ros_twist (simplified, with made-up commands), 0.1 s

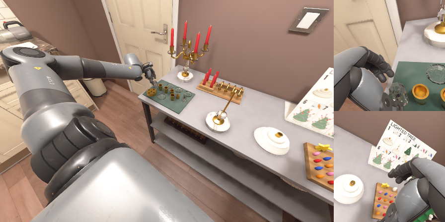R 491 -257 329, 1 1 -100, 97 -26 0, 96, tips 17 -13 122, 29 106 123, 6 107 125, -18 107 121. L 577 530 85, 21 -26 -94, -80 -59 -1, 47, tips 17 -15 124, 26 -78 125, 6 -78 124, -13 -40 67. Base. Head 38 50. Camera 111 47 540, 51 39 -77, 61 -79 0

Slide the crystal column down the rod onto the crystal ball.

right_twist: {linear: {x: 0.000, y: 0.000, z: 0.000}, angular: {x: 0.00, y: 0.00, z: 0.00}}
right_gripper: {position: 0.096}
right_thumb: {thumb_x: 0.000, thumb_y: 0.000, thumb_z: 0.000}
right_index: {index_x: 0.000, index_y: 0.000, index_z: 0.000}
right_middle: {middle_x: 0.000, middle_y: 0.000, middle_z: 0.000}
right_ring: {ring_x: 0.000, ring_y: 0.000, ring_z: 0.000}
left_twist: {linear: {x: 0.017, y: -0.013, z: -0.069}, angular: {x: -0.01, y: 0.00, z: -0.08}}
left_gripper: {position: 0.042}
left_thumb: {thumb_x: 0.000, thumb_y: 0.011, thumb_z: 0.000}
left_index: {index_x: 0.000, index_y: 0.000, index_z: 0.000}
left_middle: {middle_x: 0.000, middle_y: -0.012, middle_z: 0.000}
left_ring: {ring_x: 0.000, ring_y: 0.000, ring_z: 0.000}
cmd_vel: {linear: {x: 0.000, y: 0.000}, angular: {z: 0.00}}
head: {pan: 0.00, tilt: 0.00}
